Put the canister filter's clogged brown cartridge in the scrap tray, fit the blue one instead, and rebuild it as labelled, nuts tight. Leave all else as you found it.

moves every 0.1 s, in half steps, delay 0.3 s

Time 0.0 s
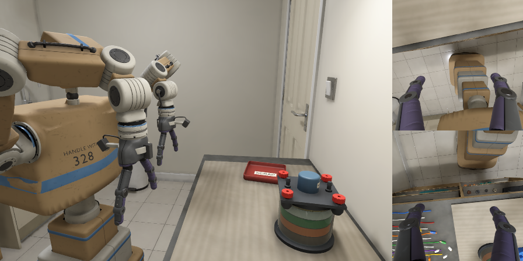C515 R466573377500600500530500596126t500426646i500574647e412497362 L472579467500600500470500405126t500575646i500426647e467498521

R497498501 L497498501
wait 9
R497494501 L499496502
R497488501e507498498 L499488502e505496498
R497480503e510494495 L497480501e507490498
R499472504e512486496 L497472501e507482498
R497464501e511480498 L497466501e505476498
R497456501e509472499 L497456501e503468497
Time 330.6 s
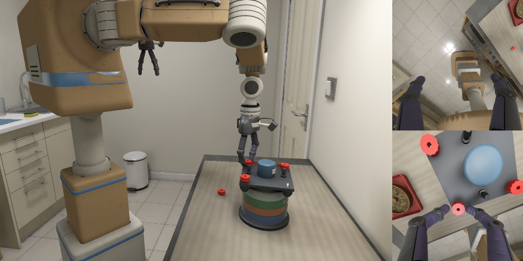C515 R540575438499600500455500411030t500476646i500523646e525476396 L445506534500600500566500425126t500575646i500426647e398432560

R496496499500384500500
R497496501501386498500t500505500i500495500
R496498500500406500500
R496498499500434500500t500505500
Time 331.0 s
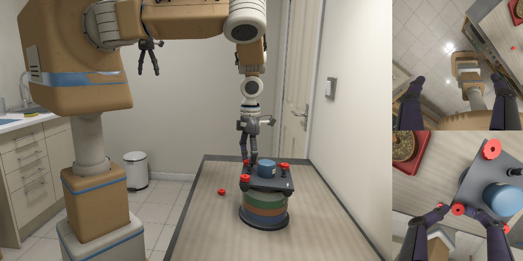C515 R540575438500600500538500407030t500476646i500523646e525473397 L445506534500600500566500425126t500575646i500426647e398432560

R498496499500464500500t500505500i500495500
Rt500501500i500499500
R496496499500510500500t500505498i500493498
R496496500500528500500t500510495i500486494
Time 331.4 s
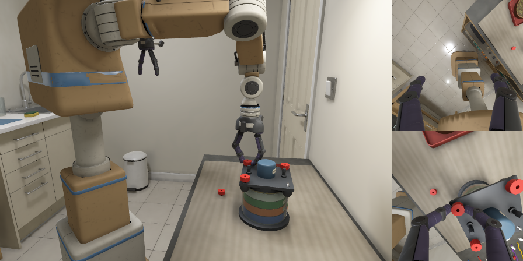C515 R540575438500600500579500439022t500481646i500519647e525472398 L445506534500600500566500425126t500575646i500426647e398432560

R497496501500562500500t500514494i500481492
R497496501500594500500i500481492
R496496500500606500500
R496496500500612500500
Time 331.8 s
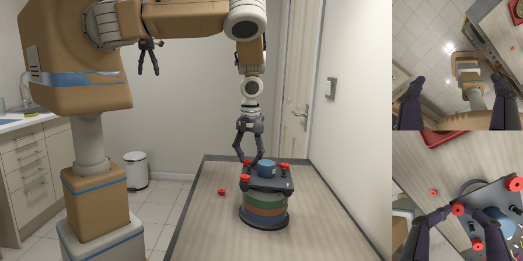C515 R540575438500600500563500422019t500483646i500518646e525473397 L445506534500600500566500425126t500575646i500426647e398432560

R496496500500612500500i500481492
R496496500500610500500e503506503
R496496500500612500500
R495496502500610500500
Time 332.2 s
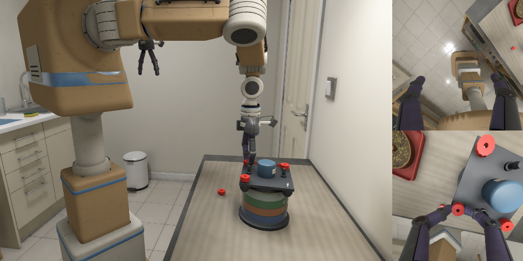C515 R540575438499600500487500401018t500483645i500518646e525476395 L445506534500600500566500425126t500575646i500426647e398432560

R495496502500614500500
R497496503500612500500
R497496503500612500500
R497496503500612500500
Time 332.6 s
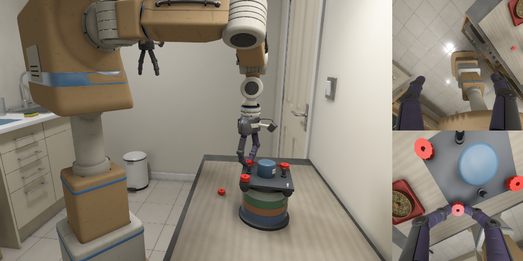C515 R540575438500600500418500443018t500483645i500518646e524478394 L445506534500600500566500425126t500575646i500426647e398432560

R497496503500612500500e500506504
R497496503500612500500
R497496503500614500500
R497496503500614500500
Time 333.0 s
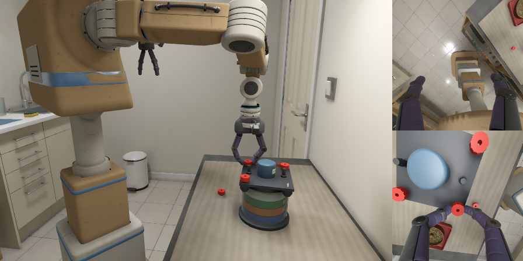C515 R540575438500600500402500522018t500483645i500518646e524480394 L445506534500600500566500425126t500575646i500426647e398432560

R497496503500612500500
R497496503502610501500
R499496504502610501500e501502503
R499496504500612500500
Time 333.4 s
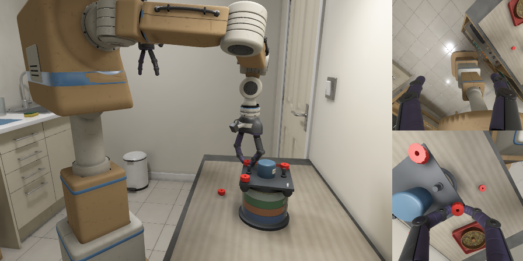C515 R540575438500600500452500588018t500483646i500517646e524482393 L445506534500600500566500425126t500575646i500426647e398432560

R499496504500612500500
R499496504500614500500
R497496501500614500500
R497496501501614498500
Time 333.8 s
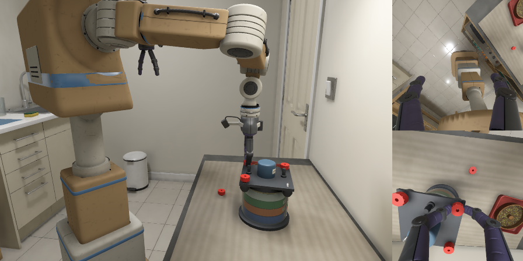C515 R540575438500600500531500595018t500482646i500517646e524484393 L445506534500600500566500425126t500575646i500426647e398432560

R497496501501610498500
R497496501500604500500e500506506
R497496501500566500500
hold
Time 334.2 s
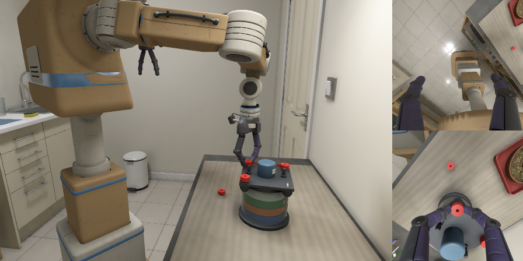C515 R540575438500600500592500540018t500482646i500517646e523486392 L445506534500600500566500425126t500575646i500426647e398432560

hold
R497496501500500500500
hold
hold
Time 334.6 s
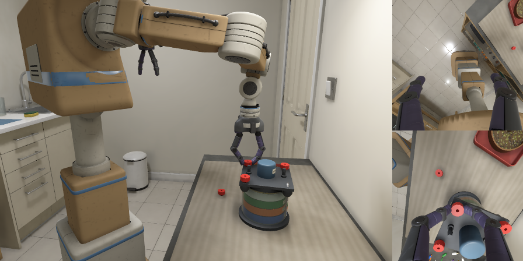C515 R540575438500600500599500512018t500482646i500517646e523486393 L445506534500600500566500425126t500575646i500426647e398432560

Rt500510496i500487495
R497496501500496500500t500504499i500495499
R497496501500486500500t500499500i500501500
R496496500501472498500t500497500i500503500
R496496500501436498500t500497500i500504500e504486506
R496496499500402500500
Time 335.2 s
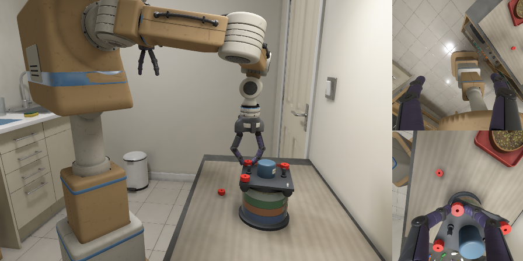C515 R540575438500600500599500516020t500481646i500518646e523486393 L445506534500600500566500425126t500575646i500426647e398432560

R496496499500388500500e504484508
R496496499500384500500t500499500
R498496499500386500500
R496496499500386500500i500501500
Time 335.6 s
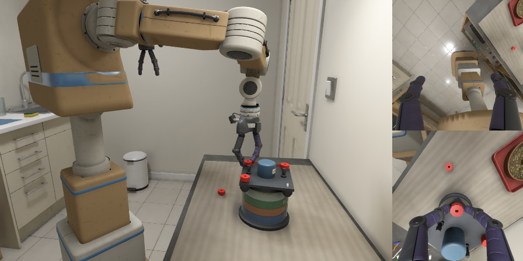C515 R540575438500600500570500572027t500478646i500521646e524483393 L445506534500600500566500425126t500575646i500426647e398432560

R496494500501384498500
R496496499501384498500e504486508
R498496499500386500500t500499500
R497496501500384500500
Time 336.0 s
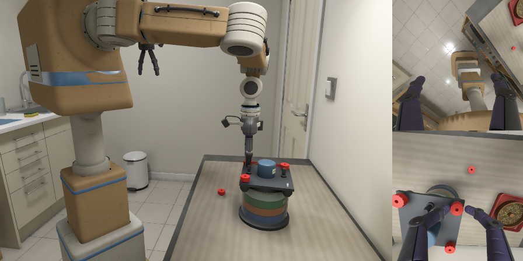C515 R540575438500600500491500600028t500477646i500522646e524482393 L445506534500600500566500425126t500575646i500426647e398432560

R496496500501384498500
R496496499501384498500
R498496499500382500500
R497496501500384500500
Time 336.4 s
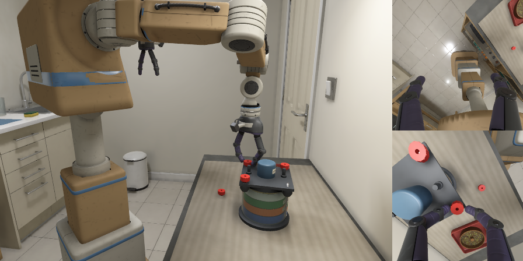C515 R540575438500600501420499560030t500476646i500522646e524479394 L445506534500600500566500425126t500575646i500426647e398432560

R496498500501384498500
R496496500501384498500
R498496499501386498500
R496496499500382500500e505482515
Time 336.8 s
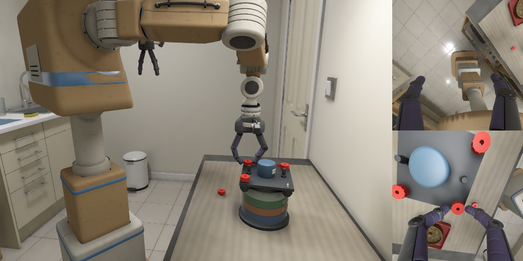C515 R540575438499600500403499477030t500476646i500522646e524478395 L445506534500600500566500425126t500575646i500426647e398432560

R496496499500386500500
R498496499501384498500
R497496501501386498500
R496496500501384498500
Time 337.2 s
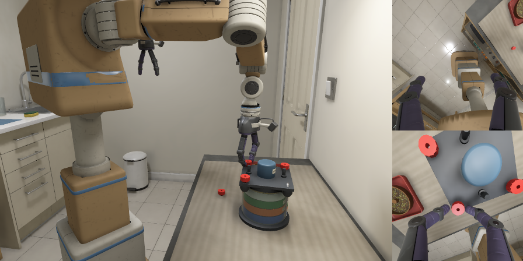C515 R540575438499600500454500411030t500476646i500522646e525475396 L445506534500600500566500425126t500575646i500426647e398432560

R496496500500386500500
R496496499500388500500t500505500i500495500e500506504
R498496499500406500500
R496498499501432498500t500505500
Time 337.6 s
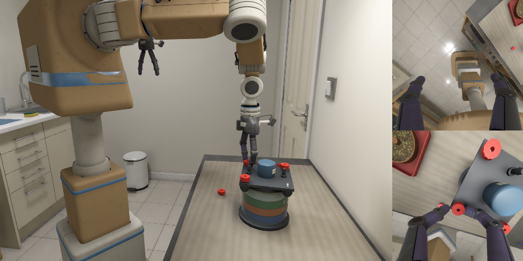C515 R540575438500600500536500407030t500476646i500522646e525473397 L445506534500600500566500425126t500575646i500426647e398432560

R497496501501464498500t500501500i500495500
Rt500504499i500493498
R496496499500510500500t500512495i500482492
R496498500500528500500t500520491i500472486
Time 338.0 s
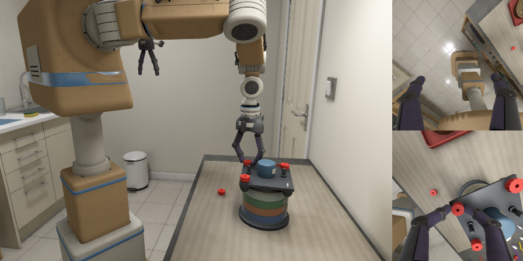C515 R540575438500600500578500437022t500481646i500519647e525473397 L445506534500600500566500425126t500575646i500426647e398432560

R496496500500562500500t500521490i500471485
R496496500500596500500t500521491i500470485
R496496500500612500500
R496496500500614500500
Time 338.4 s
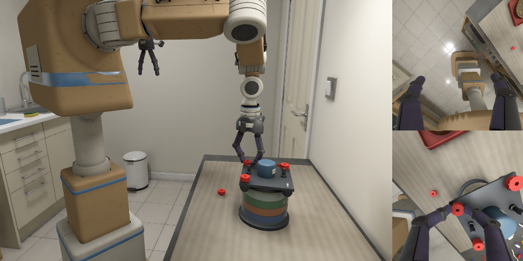C515 R540575438500600500561500421018t500483645i500517646e525474396 L445506534500600500566500425126t500575646i500426647e398432560

R496496500500616500500
R496496500500612500500
R495496502500616500500e499506502
R495496502500616500500
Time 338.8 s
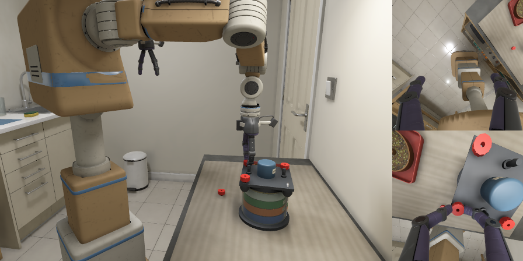C515 R540575438500600500483500402018t500483645i500517646e525477395 L445506534500600500566500425126t500575646i500426647e398432560

R495496502500616500500
R497496503500614500500
R497496503500614500500
R497496503502616501500
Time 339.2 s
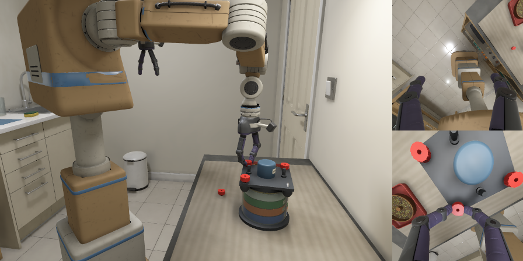C515 R540575438500600500414500449018t500483645i500517646e524479394 L445506534500600500566500425126t500575646i500426647e398432560

R497496503502616501500e500506500
R497496503500616500500
R496496505500614500500
R497496503500612500500
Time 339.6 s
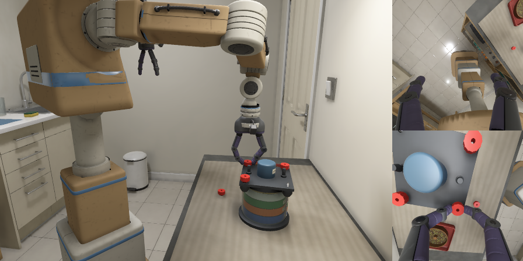C515 R540575438500600500405500531018t500483645i500517646e524481393 L445506534500600500566500425126t500575646i500426647e398432560

R499496504500596500500
R497496503500576500500
R497496503500566500500
R497496501500566500500e499500502
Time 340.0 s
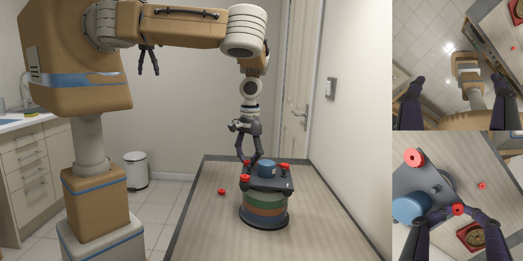C515 R540575438500600500456500590018t500483645i500517646e524484393 L445506534500600500566500425126t500575646i500426647e398432560

R496496500500566500500
R496496500500564500500
R497496501500564500500
R498496499500562500500
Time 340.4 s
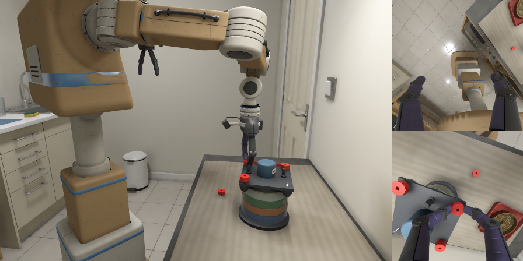C515 R540575438500600500504500600018t500483646i500517646e524484393 L445506534500600500566500425126t500575646i500426647e398432560

R496496499501540498500
hold
R496496499500502500500
hold
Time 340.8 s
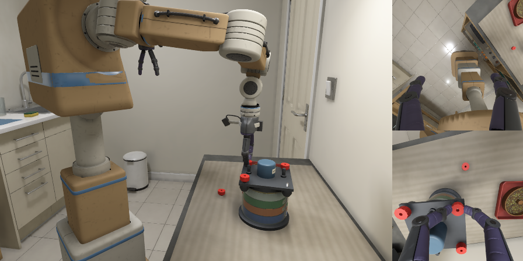C515 R540575438500600500543500590018t500483646i500517646e523485393 L445506534500600500566500425126t500575646i500426647e398432560

hold
R497496501500524500500e502496507
R498496499500544500500e504488508
R496496499500534500500
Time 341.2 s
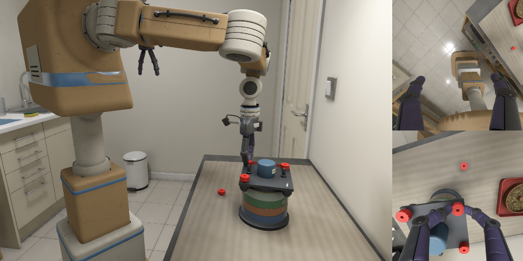C515 R540575438500600500543500590018t500483645i500517646e523485393 L445506534500600500566500425126t500575646i500426647e398432560

hold
hold
Rt500516494i500477490
Rt500505498i500492497
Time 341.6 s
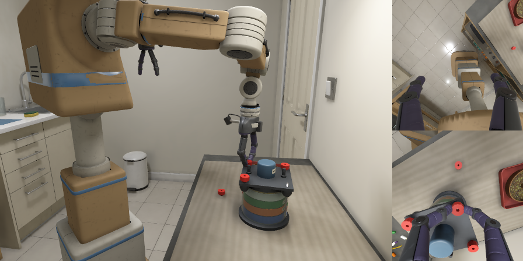C515 R540575438500600500561500579018t500483645i500517646e524484393 L445506534500600500566500425126t500575646i500426647e398432560

Rt500499500i500501500
R497494501t500497500i500503500
R497476501500496500500t500496500i500503500e502486505
R495460502501488498500e505470504
R485460507501472498500t500498500e503464503
R475472516500456500500i500501500e505474515
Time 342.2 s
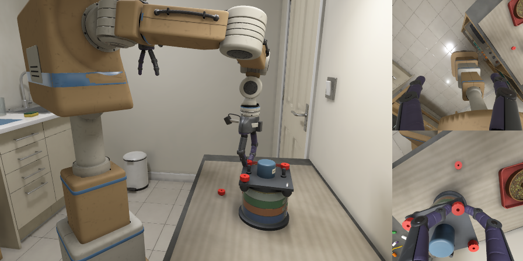C515 R540573438500600500560500580024t500480646i500521646e524483393 L445506534500600500566500425126t500575646i500426647e398432560

R459496530499436502500t500499500i500501500e505490527
R447518538498420499500t500499500i500501500
R447534540500414500500
R448546536500408500500
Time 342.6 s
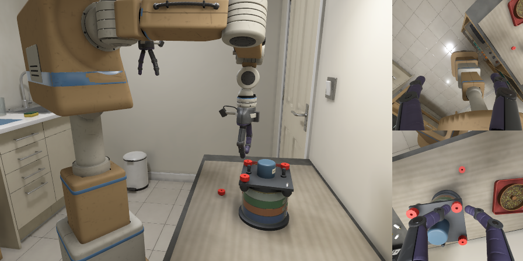C515 R535569442500600500532500595028t500478646i500522646e525477395 L445506534500600500566500425126t500575646i500426647e398432560

R457556529500410500500
R463564525500408500500
R474566518502412501500
R480568514502414501500
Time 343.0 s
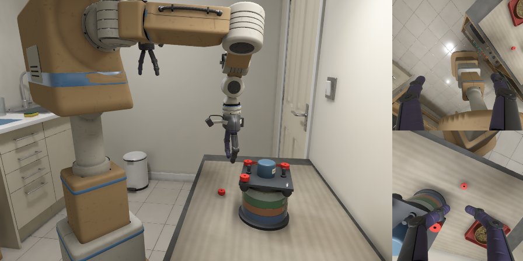C515 R526579450500600500466500594029t500477646i500523647e525482404 L445506534500600500566500425126t500575646i500426647e398432560

R486562508503422499500
R490552505503432499500
R493542502501450498500
R496532500501466498500
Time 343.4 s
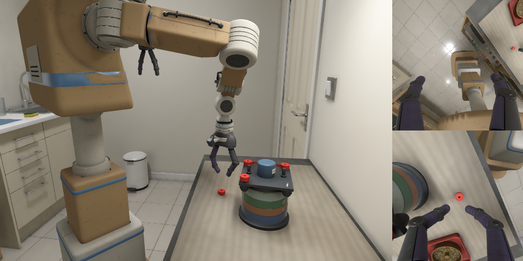C515 R521594453499600500417499556029t500477646i500523647e524490411 L445506534500600500566500425126t500575646i500426647e398432560

R497522501501482498500
R498514499
hold
R496500499500500500500
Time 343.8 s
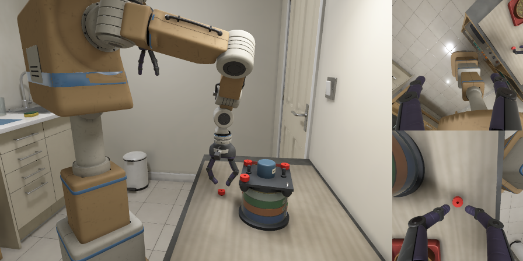C515 R521602453500600500405500531029t500477646i500523647e523494414 L445506534500600500566500425126t500575646i500426647e398432560

hold
hold
hold
R498510499
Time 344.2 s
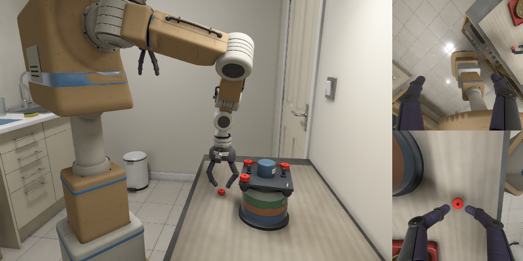C515 R521603453500600500405500531029t500477646i500523647e523495414 L445506534500600500566500425126t500575646i500426647e398432560

R496526499
R496528500
R496520500t500504500i500495500e494512515
R498508499
Rt500504500i500495500
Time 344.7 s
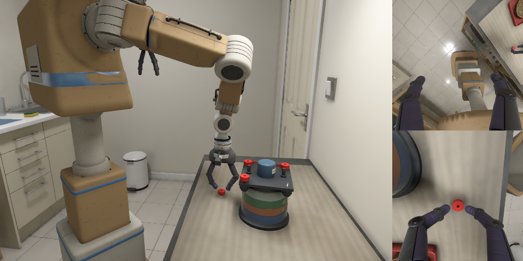C515 R521607453500600500405500531029t500477646i500523647e522498415 L445506534500600500566500425126t500575646i500426647e398432560

Rt500504500i500495500
Rt500502500i500497499
Rt500506498i500489496
Rt500511495i500483492
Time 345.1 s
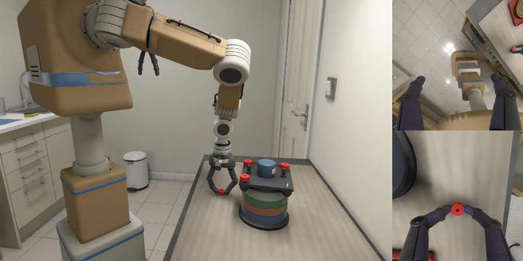C515 R521609453500600500405500531021t500481646i500519647e522498416 L445506534500600500566500425126t500575646i500426647e398432560

Rt500513495i500481492
Rt500513495
R496494500500498500500
R496474499500488500500
R499448497500476500500i500482493
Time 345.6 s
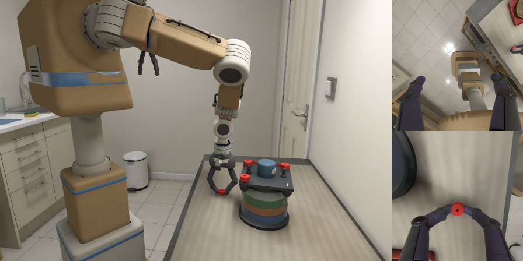C515 R521609453500600500405500531018t500482646i500517646e522498416 L445506534500600500566500425126t500575646i500426647e398432560

R501422496500456500500
R503404492500436500500
R508398484500428500500t500512496i500483494
R513398477498426499500e509426471
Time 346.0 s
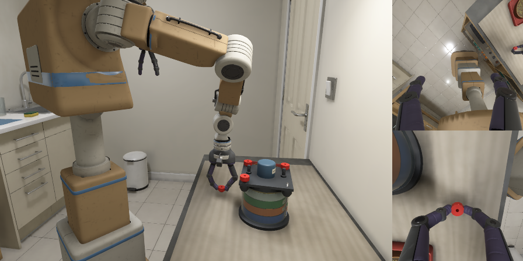C515 R521602453500600500402500518018t500482646i500517646e524491413 L445506534500600500566500425126t500575646i500426647e398432560

R517406470498430499500t500511496i500484494
R524412464498430499500t500510496i500485494e499450451
R530426454497434501500t500508497i500487495
R537434447499434502500t500507497i500488496
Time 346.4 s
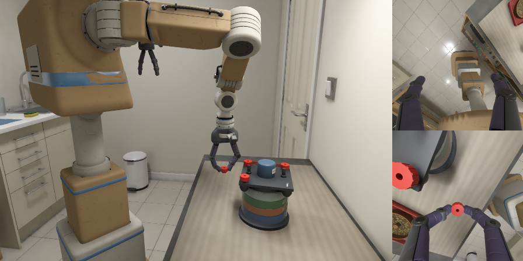C515 R524581449500600501406501466018t500482646i500517646e526476405 L445506534500600500566500425126t500575646i500426647e398432560

R542444439500434500500i500489496
R546458434498434499500t500507498
R552470428498430499500t500508497i500488496
R560478420498424499500t500510497i500485495
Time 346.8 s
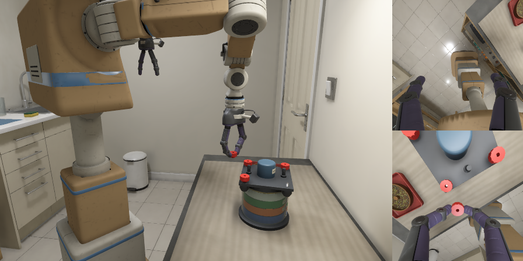C515 R531566439500600501434500425019t500482646i500517646e523469391 L445506534500600500566500425126t500575646i500426647e398432560

R558488417498426499500i500486495
R554494422501428498500t500509497i500487495
R548500428501434498500t500508497i500488496
R543506435499440497500t500506498i500490497
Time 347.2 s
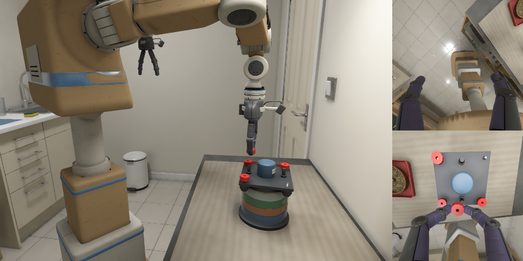C515 R543561422499600500481500402019t500482646i500517646e519468379 L445506534500600500566500425126t500575646i500426647e398432560

R536516449499452497500i500492497
R527524461499464497500t500505498
R516526474499480497500t500504499i500493498e505522510
R507526486
